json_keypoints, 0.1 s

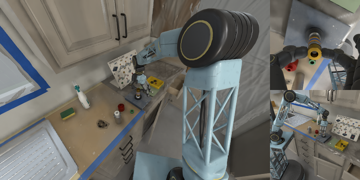R 629 289 1046, 0 0 -100, -17 -98 0, 26, tips 0 -27 157, 30 95 176, 0 22 159, -30 95 176. Base. Head 10 44. Camera 20 217 1640, 71 12 -70, 17 -99 0
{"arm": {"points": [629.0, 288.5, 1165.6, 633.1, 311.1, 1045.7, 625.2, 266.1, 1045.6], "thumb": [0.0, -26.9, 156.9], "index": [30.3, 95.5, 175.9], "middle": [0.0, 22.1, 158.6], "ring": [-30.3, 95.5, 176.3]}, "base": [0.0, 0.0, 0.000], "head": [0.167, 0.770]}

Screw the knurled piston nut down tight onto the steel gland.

{"arm": {"points": [629.2, 288.0, 1163.5, 638.1, 301.0, 1043.5, 620.6, 275.2, 1043.5], "thumb": [0.0, -18.8, 154.1], "index": [30.3, 95.3, 176.0], "middle": [0.0, 10.4, 154.1], "ring": [-30.3, 95.4, 176.5]}}
